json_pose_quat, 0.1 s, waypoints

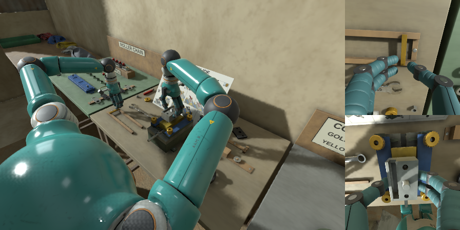R 490 103 990, 1 -1 -100, -1 -100 1, 43, tips 0 -29 144, 12 31 146, -12 31 146. L 414 460 886, 0 0 -100, 1 100 0, 16, tips 0 17 145, 12 -16 147, -12 -16 147. Base. Camera 27 -335 1453, 58 54 -61, 69 -72 2
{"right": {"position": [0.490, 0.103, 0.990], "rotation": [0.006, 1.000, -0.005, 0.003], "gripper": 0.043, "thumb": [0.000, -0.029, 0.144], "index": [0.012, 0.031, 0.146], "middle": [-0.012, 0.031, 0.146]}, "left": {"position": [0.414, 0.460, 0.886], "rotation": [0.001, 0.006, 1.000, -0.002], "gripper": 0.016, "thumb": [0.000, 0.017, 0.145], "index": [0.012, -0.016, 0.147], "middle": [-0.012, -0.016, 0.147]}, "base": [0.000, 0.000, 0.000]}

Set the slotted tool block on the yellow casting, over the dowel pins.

{"right": {"position": [0.489, 0.103, 0.989], "rotation": [0.002, 1.000, -0.008, 0.001], "gripper": 0.029, "thumb": [0.000, 0.010, 0.125], "index": [0.012, -0.004, 0.133], "middle": [-0.012, -0.004, 0.133]}, "left": {"position": [0.413, 0.461, 0.886], "rotation": [0.001, 0.006, 1.000, 0.000], "gripper": 0.015, "index": [0.012, -0.016, 0.146]}}
